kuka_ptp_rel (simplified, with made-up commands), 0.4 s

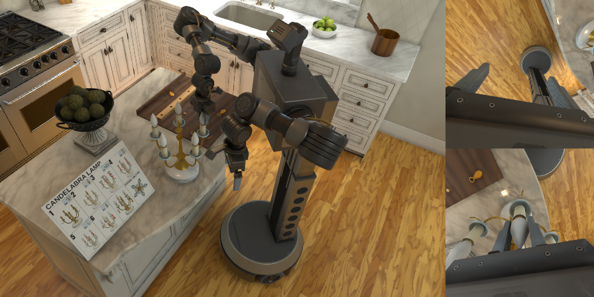R joints 118 11 -102 127 -69 18 171, 384 -77 304, 0 -1 -100, -57 82 0, 30. L joints 159 50 -131 131 -78 41 159, 360 360 441, 0 0 -100, 0 -100 0, 110. Torso joints 918. Base. Camera 582 1066 1341, -17 -67 -73, -98 21 4

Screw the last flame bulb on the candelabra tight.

R: PTP_REL {A1 0.71, A2 -0.03, A3 -0.75, A4 0.11, A5 0.94, A6 0.12, A7 -6.82}
R: GRIP(40.7)
L: PTP_REL {A1 0.09, A2 -0.17, A3 0.12, A4 -0.01, A5 0.02, A6 0.19, A7 0.15}
SET_torso({t1 -0.8})
